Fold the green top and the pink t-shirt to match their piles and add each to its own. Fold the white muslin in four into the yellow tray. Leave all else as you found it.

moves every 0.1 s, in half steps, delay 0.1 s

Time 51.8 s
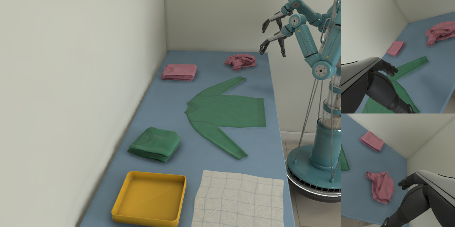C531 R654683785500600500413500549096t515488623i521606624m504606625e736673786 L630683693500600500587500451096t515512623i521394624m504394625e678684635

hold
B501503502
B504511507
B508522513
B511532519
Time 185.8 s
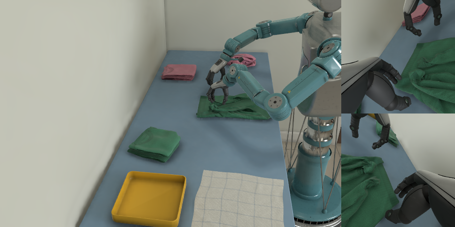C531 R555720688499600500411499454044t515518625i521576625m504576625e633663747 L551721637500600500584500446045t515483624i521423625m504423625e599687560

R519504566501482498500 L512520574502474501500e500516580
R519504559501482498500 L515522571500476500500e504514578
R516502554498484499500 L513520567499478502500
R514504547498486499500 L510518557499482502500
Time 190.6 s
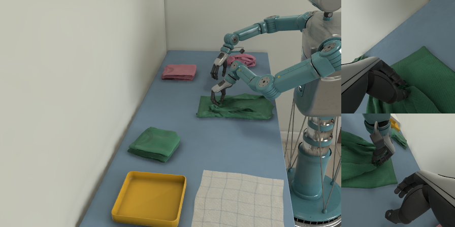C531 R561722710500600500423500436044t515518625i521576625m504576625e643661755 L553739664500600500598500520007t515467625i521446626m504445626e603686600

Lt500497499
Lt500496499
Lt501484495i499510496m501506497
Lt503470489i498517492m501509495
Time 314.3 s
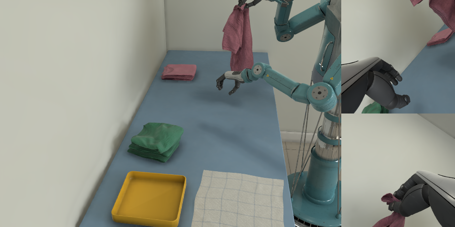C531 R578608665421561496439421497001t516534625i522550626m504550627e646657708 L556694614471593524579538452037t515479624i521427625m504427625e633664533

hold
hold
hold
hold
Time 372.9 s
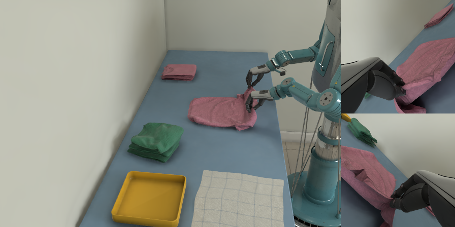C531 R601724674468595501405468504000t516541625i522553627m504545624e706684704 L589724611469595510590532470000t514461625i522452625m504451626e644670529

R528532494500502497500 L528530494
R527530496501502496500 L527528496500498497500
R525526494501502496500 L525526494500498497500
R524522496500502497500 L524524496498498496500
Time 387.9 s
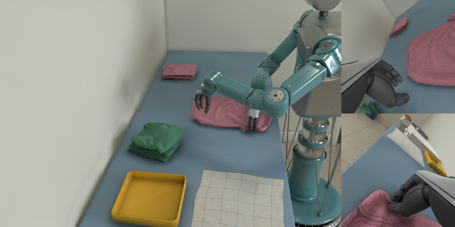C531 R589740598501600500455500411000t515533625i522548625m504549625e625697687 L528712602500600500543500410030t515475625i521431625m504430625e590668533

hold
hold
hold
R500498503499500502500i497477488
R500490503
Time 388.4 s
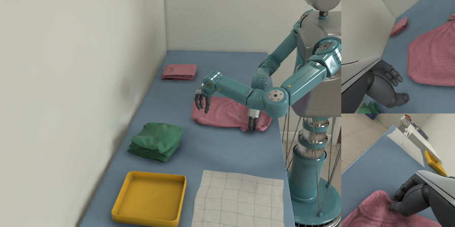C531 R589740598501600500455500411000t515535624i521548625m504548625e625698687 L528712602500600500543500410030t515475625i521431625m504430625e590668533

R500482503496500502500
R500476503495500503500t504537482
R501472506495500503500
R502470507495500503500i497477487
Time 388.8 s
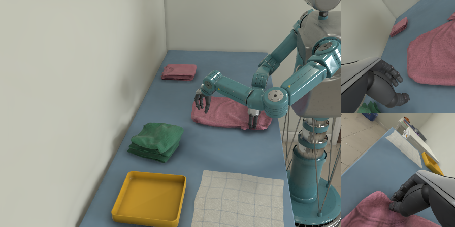C531 R589736599499600497455497411000t515535625i521548625m504547625e625698689 L528712602500600500543500410030t515475625i521431625m504430625e590668533

R501466511489500504500
R503466515485500506500
R505466522484500507500
R507468526482500509500
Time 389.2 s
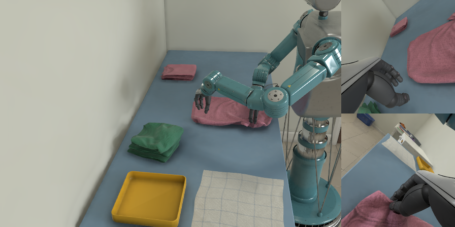C531 R589729601495599489455488411000t515536624i521549625m504548626e627698696 L528712602500600500543500410030t515475625i521431625m504430625e590668533

R506472531482500509500
R506478533482500509500
R507486539478500511500
R509494540476500511500
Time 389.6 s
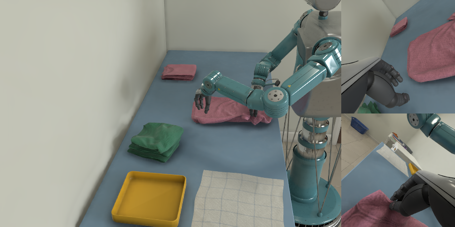C531 R590724607488596476457473414000t515536624i521549625m504548626e633700707 L528712602500600500543500410030t515475625i521431625m504430625e590668533

R509500543476500511500
R509504543477500512500
R509506543477500512500
R510508542478500511500
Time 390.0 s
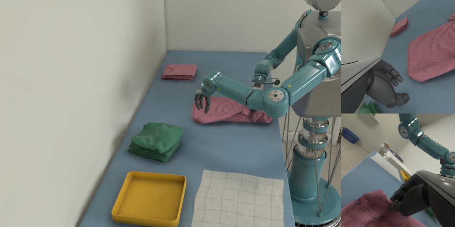C531 R592723616480589460460455420000t515536624i521549625m504548626e644700720 L528712602500600500543500410030t515475625i521431625m504430625e590668533

R510508542477500510500
R509510543476500511500
R507514542478500511500
R505516538480500509500
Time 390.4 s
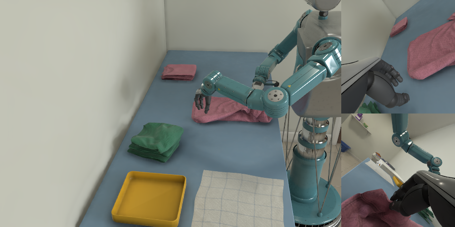C531 R594725624473580446464439429000t515536624i521549625m504547626e649695731 L528712602500600500543500410030t515475625i521431625m504430625e590668533

R506518533482500509500
R505518529482500509500
R504518527487500507500
R502516522488500506500
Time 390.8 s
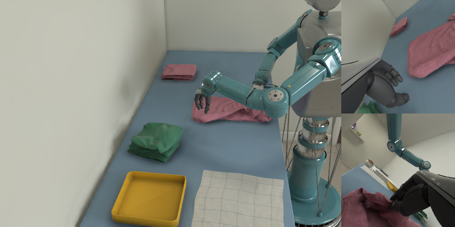C531 R595728630468570436468429437000t516536624i521549625m504547626e647688737 L528712602500600500543500410030t515475625i521431625m504430625e590668533

R503514518489500504500
R503512513492500504500
R502508507
hold
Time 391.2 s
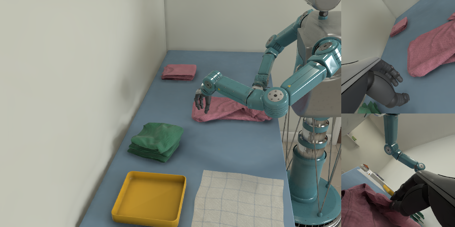C531 R595731634466565432471424442000t516536624i521549625m504547626e646687738 L528712602500600500543500410030t515475625i521431625m504430625e590668533

hold
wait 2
L503504505502502501500
L508510512505502504500
L512516517509502505500
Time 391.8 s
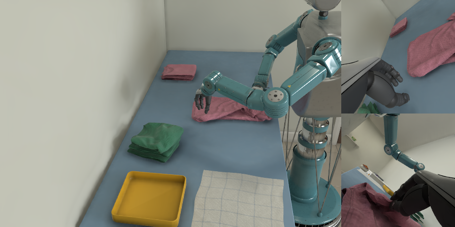C531 R595731634466565432471424442000t516536624i521549625m504547626e646687738 L529713603499600503543503410030t515475625i521431625m504430625e591669533

L514520521513502506500
L516524525515504507500e515518491
L517528527517504508500
L517530527518504507500
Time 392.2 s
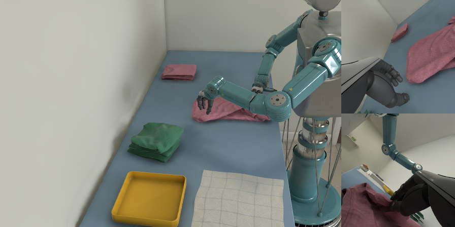C531 R595731634466565432471424442000t516536624i521549625m504547626e646687738 L531718608495599512540513409030t515475625i521431625m504430625e594673531

L516532525518502507500
L516534525519502508500
L516534525518504509500
L514534524517504508500
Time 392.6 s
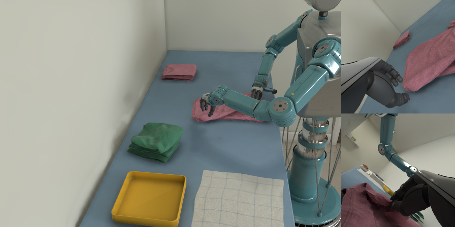C531 R595731634466565432471424442000t516536624i521549625m504547626e646687738 L535724614490596525537527411030t515475625i521431625m504430625e598679531

R500500500499500502500 L513536526516502505500
L510538523516502505500
L508538519515502507500
L506538512511500506500
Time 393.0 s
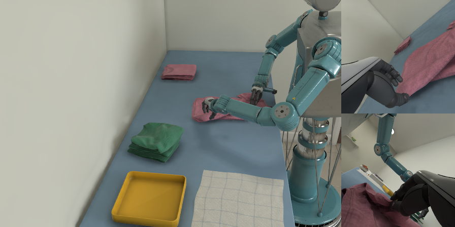C531 R595731634466564431471423443000t516536624i521549625m504547626e646687738 L537733620485592537534540415030t515475625i521431625m504430625e602686534

L505536507507500503500
L500528503
L499522502
L499512502
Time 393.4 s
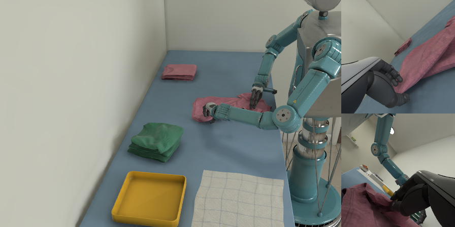C531 R595731634466564431471423443000t516536624i521549625m504547626e646687738 L537738620485591539533542416030t515475625i521431625m504430625e604690537

hold
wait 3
L499502502t500496500i500503500m500503500
L497504503t500494500i500504500m500504500
L498504506i500504500m500504500
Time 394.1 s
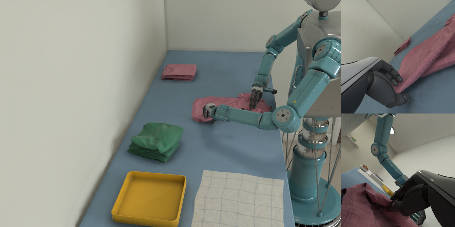C531 R595731634466564431471423443000t516536624i521549625m504547626e646687738 L537739621485591539533542416024t515472624i521433625m504433625e604691538

L498502506t500495500i500504500m500505500
L499502507t500496500i500504500m500505500
L499502504t500496500i500504500m500505500
L499502504t500496500i500505500m500505500
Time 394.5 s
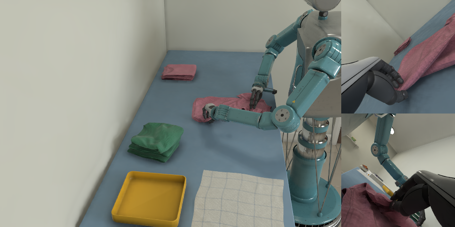C531 R595731634466564431471423443000t516536624i521549625m504547626e646687738 L536739622485591539533542416015t516467624i521437625m504438625e604691539

L498502506t500496500i500505500m500505500
L498504506t500496500i500505500m500505500
L499504504t499495500i500505500m500505500
Lt499495500i500505500m500505500
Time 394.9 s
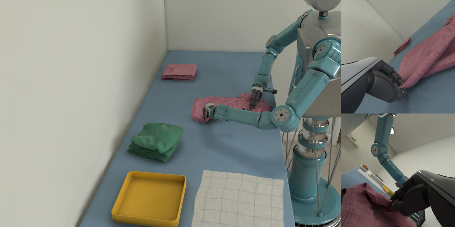C531 R595731634466564431471423443000t516536624i521549625m504547626e646687738 L536740623485591539533542416005t516462625i521442626m504443625e604691540

Lt499495500i500506500m500505500
Lt500494500i500506500m500505500
Lt500494500i500507499m500506500
Lt500497499i500507498m500505499
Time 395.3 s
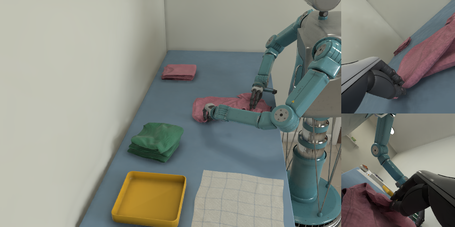C531 R595731634466564431471423443000t516536624i521549625m504547626e646687738 L536740623484591539533542416000t515460626i521446627m504447627e604691540

Lt501483494i499514495m501507496
Lt503468487i497523490m501513494
Lt504458480i495528486m501515492
hold
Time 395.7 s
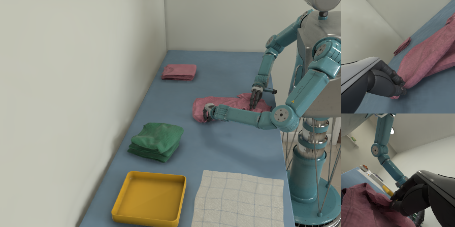C531 R595731634466564431471423443000t516536624i521549625m504547626e646687738 L536740623485591539533542416000t515459626i522447626m503450626e604691540

Lm502514492
hold
hold
L499494502498500499500m501515491
L499486502496500499500
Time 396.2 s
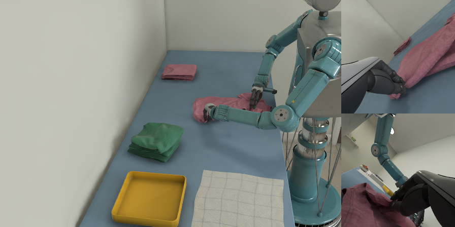C531 R595731634466564431471423443000t516536624i521549625m504547626e646687738 L536739623485591538534541415000t516458626i523447626m504450626e603691540

L499476502493500497500
L497470503491500495500
L495464506487502494500
L497464510482504493500e465462502
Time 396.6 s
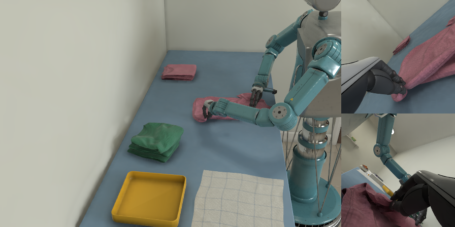C531 R595731634466564431471423443000t516536624i521549625m504547626e646687738 L536734624488594532534535413000t515458626i523447626m503450626e600686539

L497464516479506494500
L498468522479508494500
L499476530478508492500t505460480
L497484536476508491500
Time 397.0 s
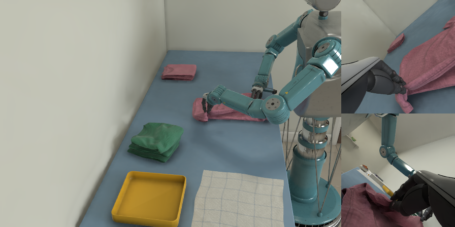C531 R595731634466564431471423443000t516536624i521549625m504547626e646687738 L536728627494598518531520407000t515458626i523447626m503450626e592680543

L497492539473510491500
L500500538475512493500
L501506537478512495500
L501510531481510495500
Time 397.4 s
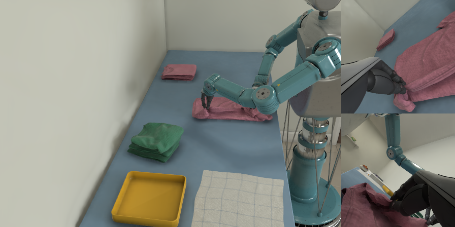C531 R595731634466564431471423443000t516536624i521549625m504547626e646687738 L536727635500600501524501403000t515458626i523447626m503450626e585675556

L501512524485508496500
L501510518490506497500
hold
L500502503
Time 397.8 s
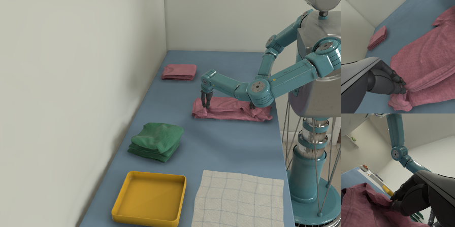C531 R595731634466564431471423443000t516536624i521549625m504547626e646687738 L536729638502600493520493402000t515458626i523447626m503450626e583673564

hold
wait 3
L501506506497500500500
L498512512494502501500
L499516517491504498500
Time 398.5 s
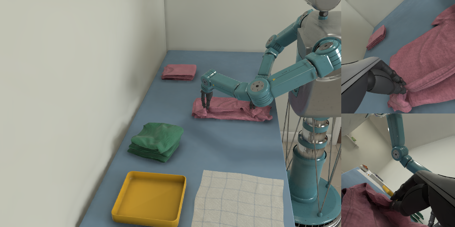C531 R595731634466564431471423443000t516536624i521549625m504547626e646687738 L536731639502600491519491402000t515458626i523447626m503450626e583673566

L498520519491504498500
L498522519491504498500
L497524516491502498500
L500520513493502499500
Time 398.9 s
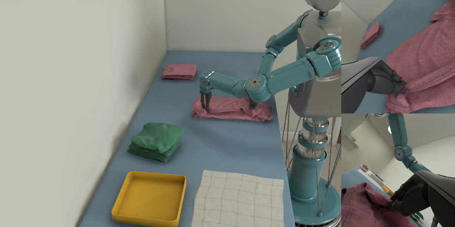C531 R595731634466564431471423443000t516536624i521549625m504547626e646687738 L535735643503599485516485403000t515458626i523447626m503450626e583673574

L500516510494500501500
L501510506
hold
hold
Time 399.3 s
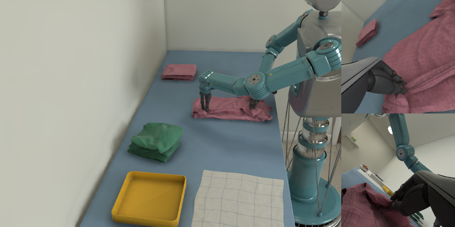C531 R595731634466564431471423443000t516536624i521549625m504547626e646687738 L536737644503598483516482403000t515458626i523447626m503450626e583673578

hold
L497500503t504465483i495525488m502512493
L498500506t502484493i497509496m501500497
L499498507t500508498i499492499m501489498
L499498507t500514499i499491499m500484499
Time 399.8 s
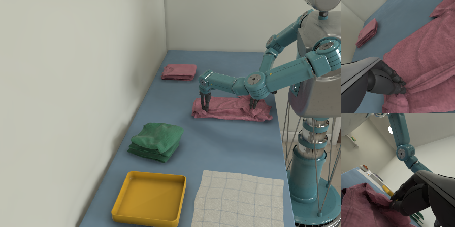C531 R595731634466564431471423443000t516536624i521549625m504547626e646687738 L535737645503598483516482403000t515457625i522446627m504448626e583672579

L498498506t500519499i499484499m500484500
L498498506i499488500
L498498506t500506500i499494500m500497500
L499498507
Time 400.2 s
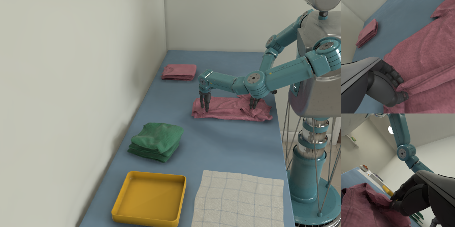C531 R595731634466564431471423443000t516536624i521549625m504547626e646687738 L535737646503598483517482403028t515475624i521432625m504431625e583672581

L499498507i500501500
L498500506t500499500
hold
hold
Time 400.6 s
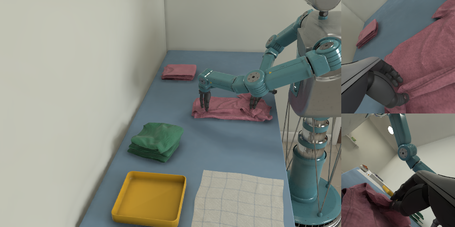C531 R595731634466564431471423443000t516536624i521549625m504547626e646687738 L535737647503598483517482403027t515474624i521432625m504432625e583671582

hold
hold
L500488500504498501500
L500476497507496501500
